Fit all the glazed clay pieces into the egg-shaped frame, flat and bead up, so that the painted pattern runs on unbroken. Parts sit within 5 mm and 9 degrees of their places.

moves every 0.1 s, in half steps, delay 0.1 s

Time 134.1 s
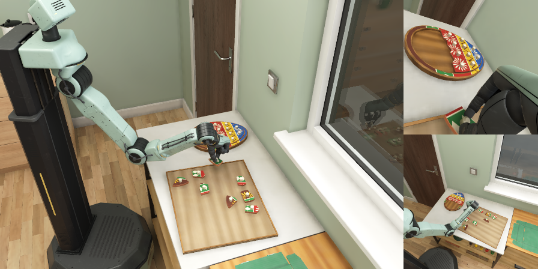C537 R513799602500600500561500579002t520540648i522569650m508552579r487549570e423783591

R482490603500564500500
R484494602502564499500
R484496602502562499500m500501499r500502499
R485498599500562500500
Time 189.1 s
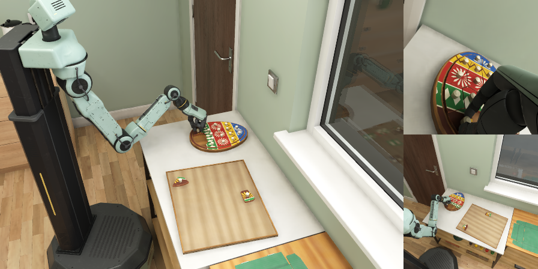C537 R492810669500600500600500494005t520538649i521571651m508554576r486552568e399792622

hold
Rt500498500i500502500
Rt500495499i499507499m500500502r500499502
Ri499506499m500499506r500498506
Rt500498500i499504500m500499505r500499506
Rt500501500m500499508r500499507
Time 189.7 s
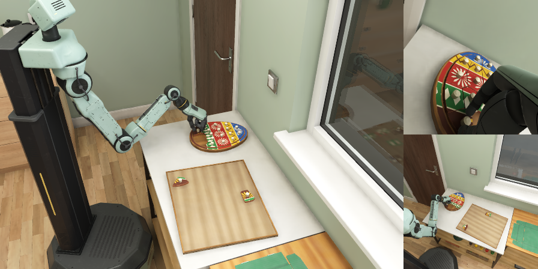C537 R492810669500600500600500494012t519534648i521577650m508553580r486551571e399792622

R500488500i500499500r501499506
R500470500t500501500m499500506r501498505
R505464493500502500500
R511468481500504500500m500500503
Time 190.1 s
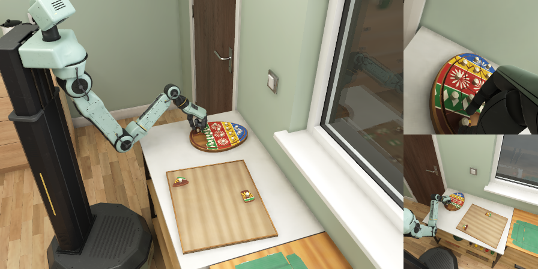C537 R492806669500600500600500494010t519535648i521577650m508552587r487549579e401791623

R518476460500506500500
R527482437500508500500
R536486417500512500500
R546488401498516501500
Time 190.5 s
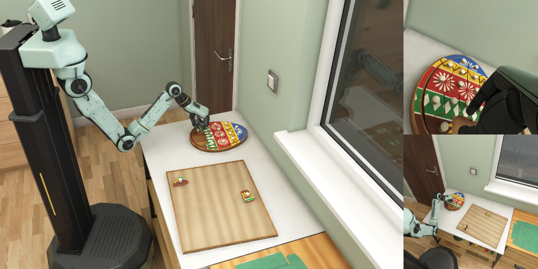C537 R497801658500600501599500488010t519535649i521577650m508552590r487548579e404791620

R549490393498518501500
R550492390500518500500
R548494391499518498500
R550494390497518499500
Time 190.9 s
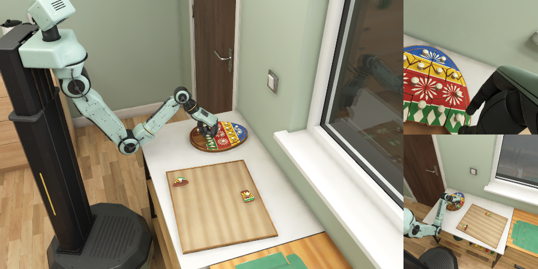C537 R508799635500600501597501475010t519535649i521577650m508552590r487548579e410789614

R549496393499516498500
R549498393499516498500
R548500391497518499500
R550500390497518499500
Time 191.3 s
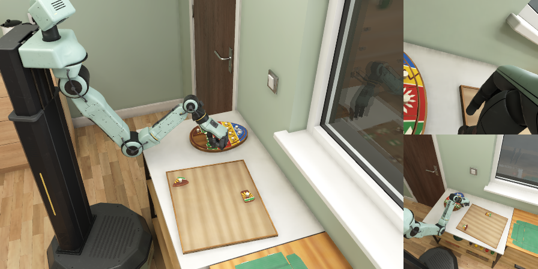C537 R518799610500600501593501463010t519535649i521577650m508552590r487548579e418786606

R549502393499518498500
R549504393499518498500
R550504390499518498500
R551506392499518498500
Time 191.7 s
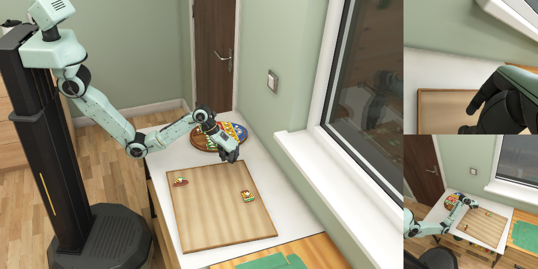C537 R529800586499600500587501451010t519535649i521577650m508552590r487548579e426781598

R549508393499518498500
R549508393499516498500
R544506402497514499500
R537506419497514499500
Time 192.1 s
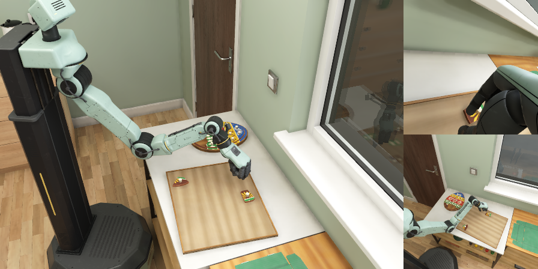C537 R540801562499600501580501440010t519535649i521577650m508552590r487548579e435773588

R527508442499510498500
R520510463499506498500
R512514483
R503520496
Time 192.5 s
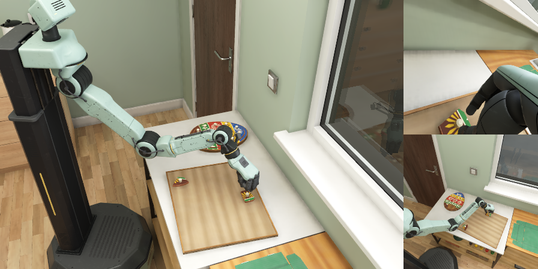C537 R545803550499600501576501435010t519535649i521577650m508552590r487548579e439769584

R501518502
R499508503
hold
hold
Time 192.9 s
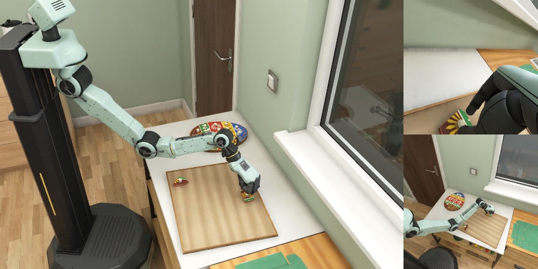C537 R545806550500600500576501435010t519535649i521577650m508552590r487548579e438770585

hold
R500502500
R500506500
R500510500
R501510502
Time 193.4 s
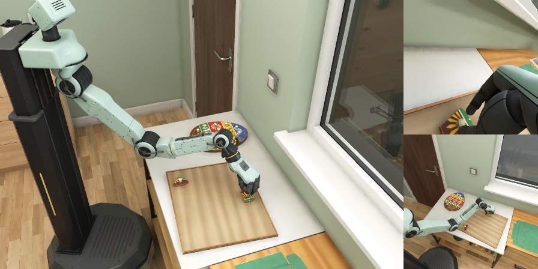C537 R545807550500600500576500435010t519535649i521577650m508552590r487548579e438770585

R501510502
R500508500
R498508501
R500508500
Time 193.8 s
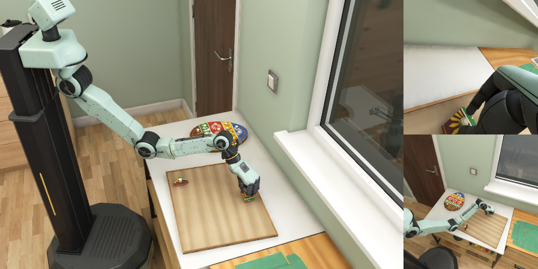C537 R545809550500600500576500435010t519535649i521577650m508552590r487548579e438770585

R500508500
R500508500
R500508500
hold
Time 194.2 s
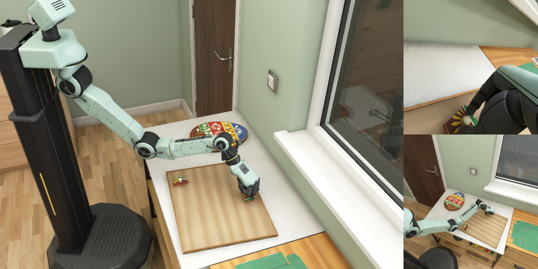C537 R545811550500600500576500435010t519535649i521577650m508552590r487548579e437771585

hold
Ri500499500
Rt500504500i500496500
Ri500495500
Rt500504500i501495500
Rt500504500i501495500
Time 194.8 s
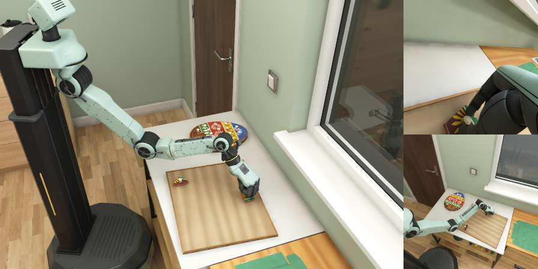C537 R545811550500600500576500435005t520539649i521573650m508552590r487548579e437771585

Rt500504500i501495500
Rt500502499i500497499
Rt501505498i501494498m500500498r500500498
R500500500t501509497i501491496m500499496r500500496
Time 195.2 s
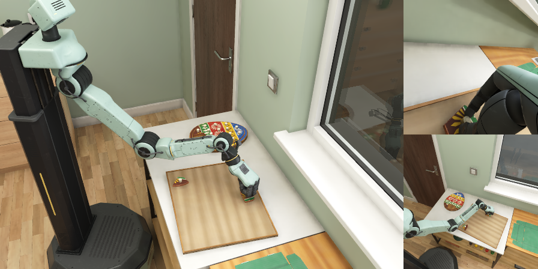C537 R545811550500600500576500435003t520539649i521571651m508552590r487548579e437771585

R500482500t501510497
R500460500t501510497i501491497m500500496r500500497
R497450508499498498500m500500496r500500497
R490456521500492500500m500500496r500500497
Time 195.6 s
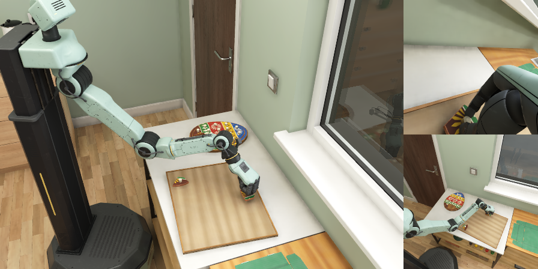C537 R545806551500600500576500435001t519541648i521570650m508552585r487549575e438770585

R480466541500484500500m500500496r500500497
R471476562500478500500m500500496r500501497
R459486583500470500500
R452488600501462502500m500501497r500501497
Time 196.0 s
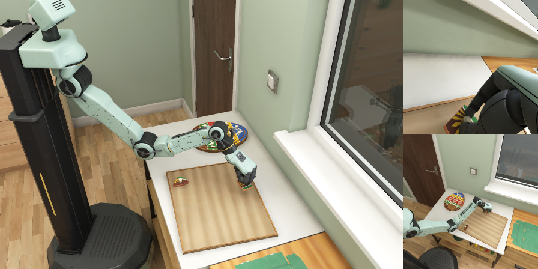C537 R540799561501600500584499446001t519541648i521570650m508552580r487549571e432776589

R448492611501458502500
R447494612501456502500
R447496612501456502500m500501498r499502499
R448496611501458502500
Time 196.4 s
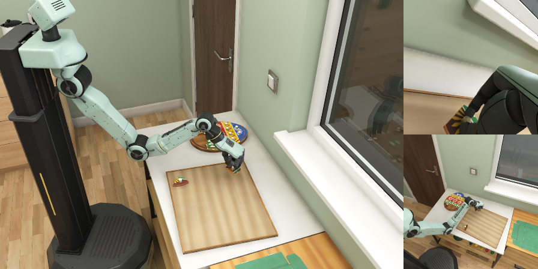C537 R529797585501600499597499475002t519541648i521570650m508553577r487550568e423784596

R447498612503458501500
R447500612503456501500
R447502612502456504500
R447504612502458504500
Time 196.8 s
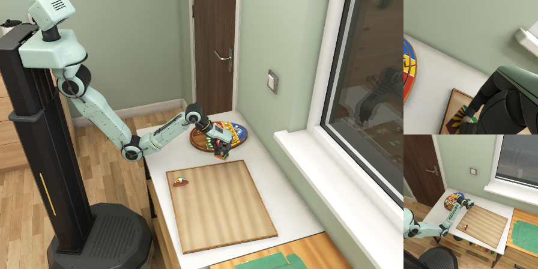C537 R517797609501600499600499507002t519541648i521570650m508554576r486552568e415788602

R448506611501458502500
R447508612501458502500
R447508612503458501500
R448510611503458501500
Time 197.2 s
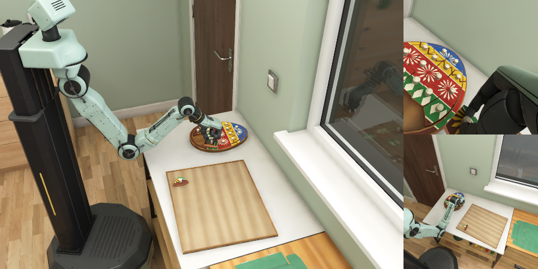C537 R505798634501600499593500538002t519541648i521570650m508554576r486552568e409790608

R453510602503460501500
R458508586501466502500
R471512562501476502500
R482518540503484501500
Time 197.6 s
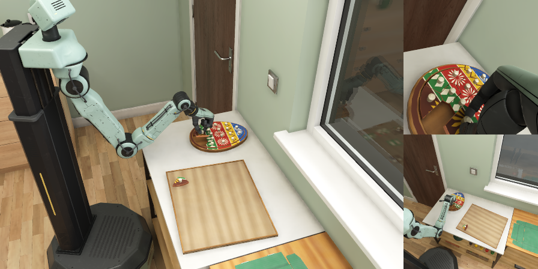C537 R496800654501600499579500561002t519541648i521570650m508554576r486552568e407791612

R490528521503492501500
R496540506
R500534500
hold
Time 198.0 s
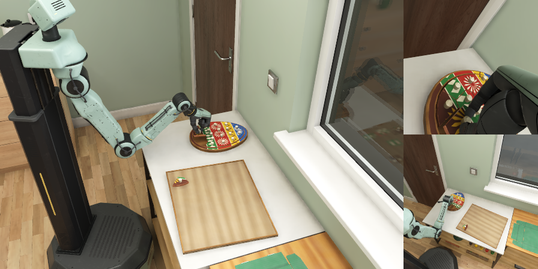C537 R494807658500600500576500565002t519541648i521570650m508554576r486552568e403792612

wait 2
R500500500
hold
R501502502500502500500
R501504502500504500500
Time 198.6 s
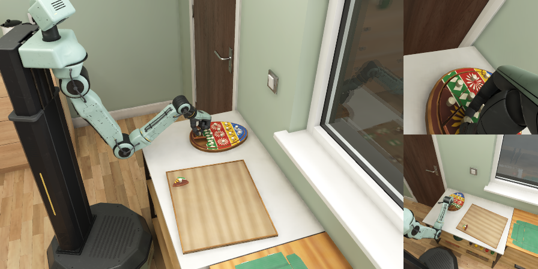C537 R494808658500600500576500565002t519541648i521570650m508554576r486552568e403793612

R500506500500504500500
R500506500
R501508502
R501508502
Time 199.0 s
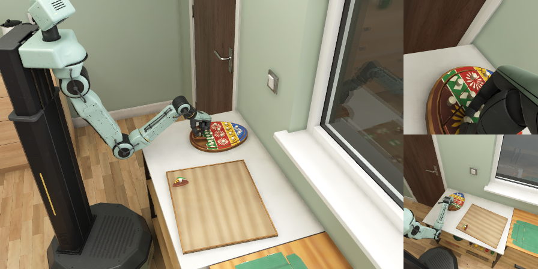C537 R494809658500600500577500563002t519541648i521570650m508554576r486552568e402793612

R501508502
R501506502
hold
hold
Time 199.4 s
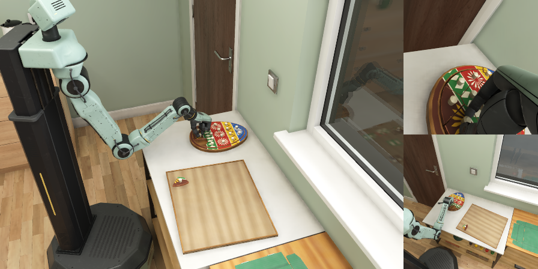C537 R494811659500600500577500563002t519541648i521570650m508554576r486552568e402793612

Rt502508498
Rt501504499i501496499
Rt500499500i500501500
hold
Rt500499500i500501500
hold
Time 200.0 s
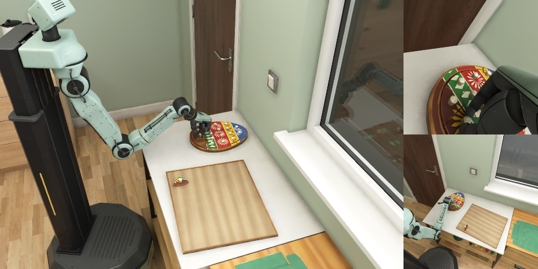C537 R494811659500600500577500563006t519538648i521572650m508554576r486552568e402793612

Rt500498500i499502500
Rt500497500i499503500
hold
Rt500499500
Rt500501500
R500488500
R500470500
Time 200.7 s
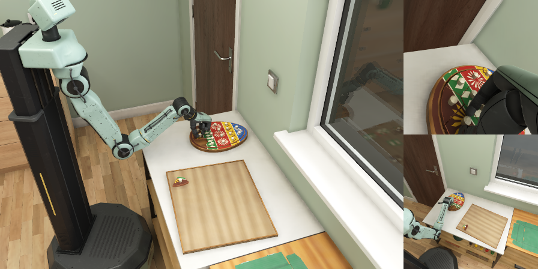C537 R494810659500600500577500563009t519537648i521575650m508554576r486552568e402793612

R498462492i500502500m500499505r500498504
R495466480t500499500r500499506
R488474459500502500500m500497506r500499506
R484480437500504500500m500500507r501499506
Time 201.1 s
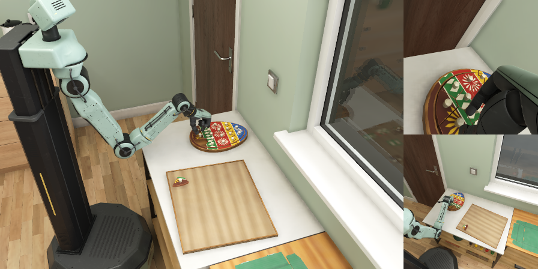C537 R493803656501600500577499563009t519537648i521577650m508552580r486550572e403792611

R478484417501506502500r501499505
R472486400499506503500m499501505r500499505
R469490390498506501500r500499503
R469494390498508501500m500500503
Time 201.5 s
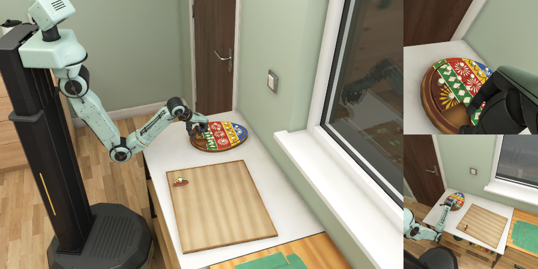C537 R488799636500600500580499560009t519536648i521577650m508552587r486549579e398795604

R468496388498508501500
R470498387498506501500
R470502387498506501500
R468508388499508503500
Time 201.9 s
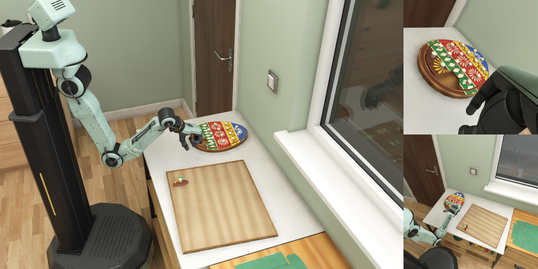C537 R481799612501600500583499556009t519536648i521577650m508552589r487548580e392796597

R470510387499508503500
R470510387498506501500
R474512399498506501500
R477512415498506501500
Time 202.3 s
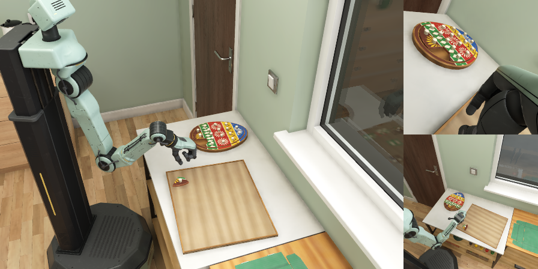C537 R475800587501600501586499551009t519536648i521577650m508552589r487548580e388797592

R482512437
R489512461498502501500
R496516479
R498522492
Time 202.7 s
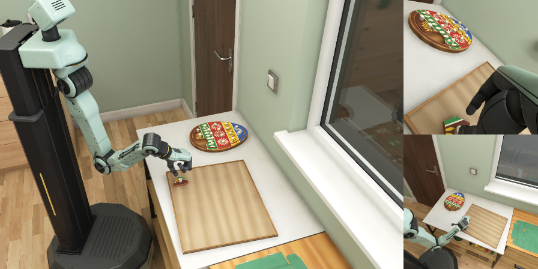C537 R471803575501600501587499549009t519536648i521577650m508552589r487548580e387797590

R500516500
R501506502
R500502500
hold
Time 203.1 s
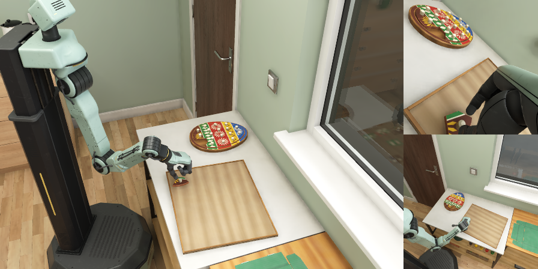C537 R471806575501600500587499549009t519536648i521577650m508552589r487548580e385797591

hold
R500502500
R500506500
R500510500
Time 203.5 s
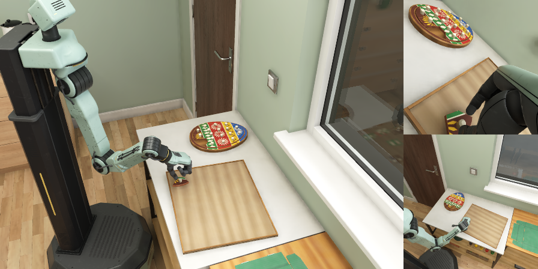C537 R471807575501600500587499549009t519536648i521577650m508552589r487548580e385797591

R502510499
R502508499
R500508500
R498510501
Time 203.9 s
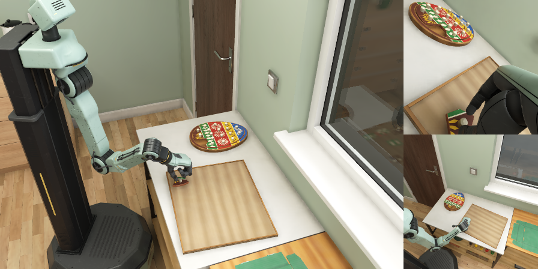C537 R471809575500600500587499549009t519536648i521577650m508552589r487548580e384798591

R500510500
R500508500
R500508500
R500506500
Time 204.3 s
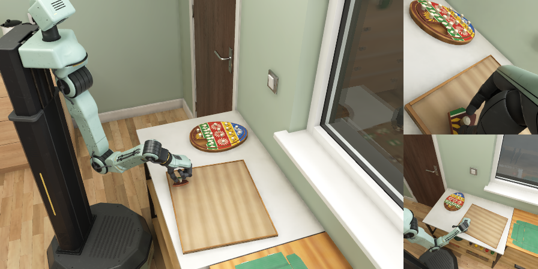C537 R471811575501600500587499549009t519536648i521577650m508552589r487548580e383798592

hold
hold
Rt500501500i500497500
Rt500504500i500495500
Ri500495500
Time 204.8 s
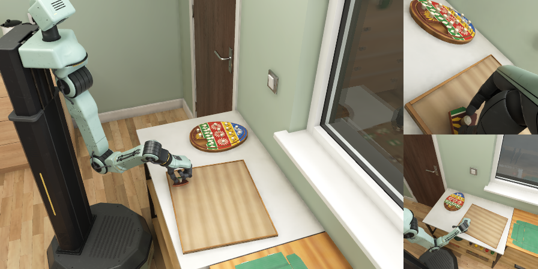C537 R471811575501600500587499549007t519537648i521574650m508552589r487548580e383798592

Ri500495500
Rt500503500i501494500
Rt501500500i500498499
Rt501504499i501495498m500500499r500500499
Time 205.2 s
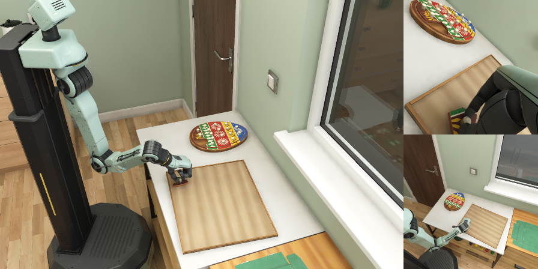C537 R471811575501600500587499549003t519539649i521571651m508552589r487548580e383798592

R500502500t501508498i501492497m500499496r500500496
R500494500t501510497i502491497
R500472500i502491497m500500496r500500496
R502454504500502500500m500500496r500500497
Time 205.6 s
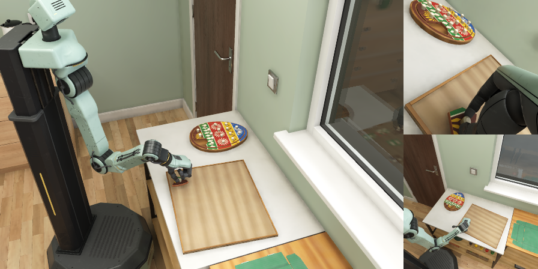C537 R471809575501600500587499549001t520540648i522570650m508552585r487548576e384798591

R505452513500506500500i501491497m500500496r500500497
R510462529501514502500m500500496r500500497
R519470551501524502500m500500496r500501497
R524478571500532500500
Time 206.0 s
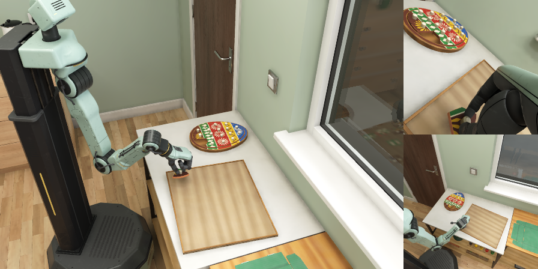C537 R474800581500600500592500539001t520540648i522570650m508552580r487549572e387797592

R526486579500534500500m500500497r500501497
R526492579500536500500
R528494578500536500500m500501498r500501498
R529496580499536498500
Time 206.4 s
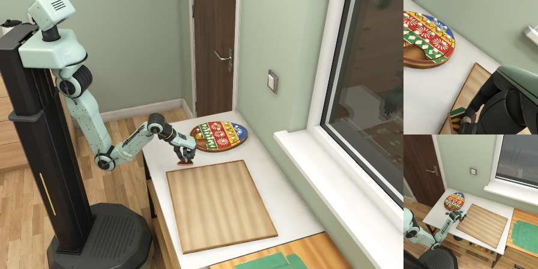C537 R480798598499600500599501513002t520540648i522570650m509552577r487550569e387797598

R529496580501538497500m500502499r500502499
R527498580502538499500
R528500582500538500500
R530502586500540500500
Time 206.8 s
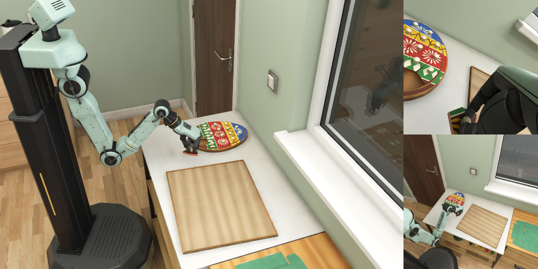C537 R486797616499600500599500483003t520540648i522570650m509554576r487552568e392796605

R534506595502542499500
R535508601502546499500
R532510594500542500500
R528510578499536498500
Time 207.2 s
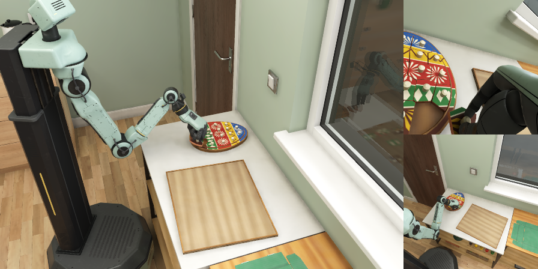C537 R493799637499600500588500452003t520540648i522570650m509554576r487552568e402792617

R521512555499526498500
R513516534502516499500
R506528517502508499500
R500540504
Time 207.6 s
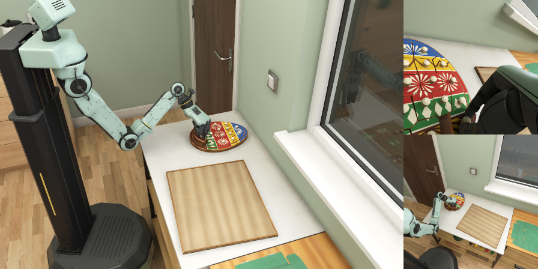C537 R497803646500600500580499440003t520540648i522570650m509554576r487552568e406789623

R497530499
hold
R500500500
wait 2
R500500500
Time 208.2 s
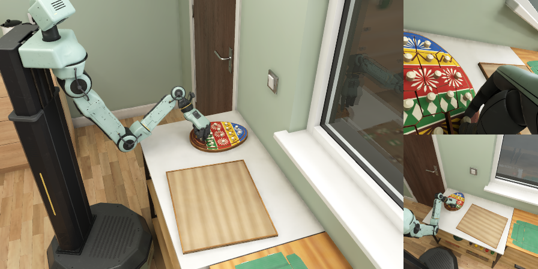C537 R496808646500600500580500440003t520540648i522570650m509554576r487552568e404790622

R500502500500498500500
R500506500
R500506500
R500508500
R503508501
